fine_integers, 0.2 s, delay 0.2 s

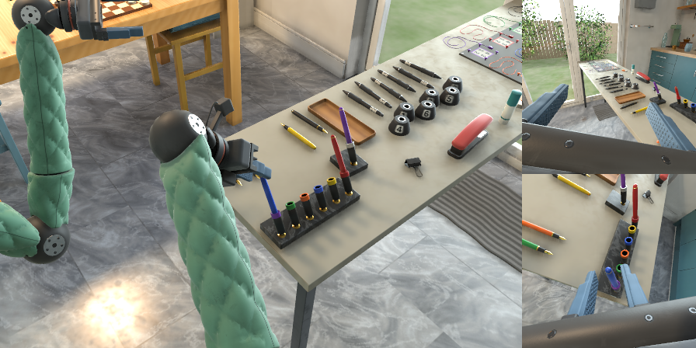R 774 -164 145, 68 -6 -73, 44 -76 48, 33. L 782 287 290, 91 -41 -7, -42 -88 -22, 110. Camera 396 -661 762, 44 56 -70, 79 -61 0
77449,-16377,14504,25136,8909,9548,3305,78165,28657,29045,20888,-7084,20407,11000

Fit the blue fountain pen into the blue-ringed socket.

77522,-16553,14112,25146,8966,9538,3305,78180,28680,29019,20873,-7067,20420,11000
